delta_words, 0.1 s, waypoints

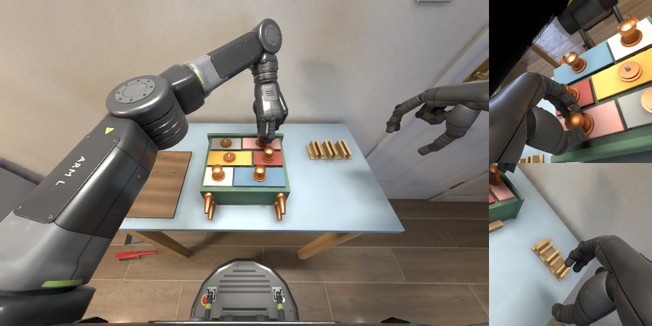R 343 239 247, 0 100 0, -33 0 94, 55, tips 15 12 125, 24 81 125, 6 82 125, -10 40 66, -22 39 59. L 51 331 354, 1 100 0, -21 1 98, 19, tips 16 -30 124, 24 -63 125, 6 -64 125, -10 -43 56, -22 -42 51. Base. Head 0 46. Camera 468, 0 80 60, 100 0 0

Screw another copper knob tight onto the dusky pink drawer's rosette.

R left 1 tipaway 0 open 1t500499500i500500500m500500500r500500500l500501500 L down 1 tipleft 1 close 14t499481494i498510497m500508496r500500500l500500500 B500500500 E501500
